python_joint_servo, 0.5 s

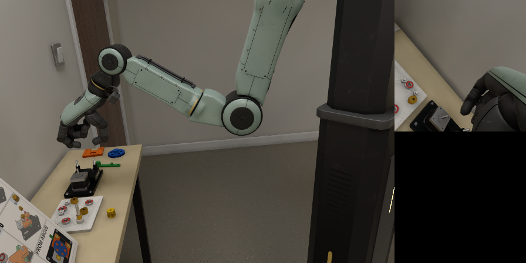R joints -41 10 112 -1 -85 -20, 481 353 985, 16 -15 -98, 55 83 -3, 16, tips 23 31 128, 23 81 131, 8 52 90, -13 48 80. Torso joints 750. Base. Camera -307 644 1313, 69 -62 -36, -68 -73 -6
arm.servo_j([-0.718, 0.169, 1.959, -0.012, -1.486, -0.346])
arm.gripper.move(0.016)
arm.move_thumb(0.023, 0.031, 0.128)
arm.move_index(0.023, 0.081, 0.131)
arm.move_middle(0.008, 0.052, 0.090)
arm.move_ring(-0.013, 0.048, 0.080)
torso.move(0.750)
base.move(0.000, 0.000, 0.000)

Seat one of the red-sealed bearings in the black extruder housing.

arm.servo_j([-0.867, 0.080, 1.959, 0.068, -1.367, -0.479])
arm.gripper.move(0.017)
arm.move_index(0.023, 0.081, 0.130)
